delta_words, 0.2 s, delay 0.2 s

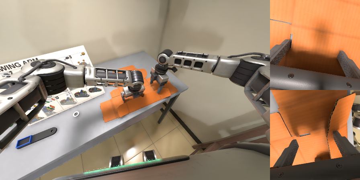R 132 449 390, -7 100 -4, 40 -1 -92, 80. L -18 477 336, -11 96 26, 92 0 40, 109. Base. Head -8 52. Camera 494, 0 78 63, 100 0 0

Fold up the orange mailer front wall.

R left 2 down 21 away 8 tipaway 3 tipleft 1 close 5 L left 3 down 17 near 4 tipnear 1 cw 1 tipright 1 open 1 B500500500
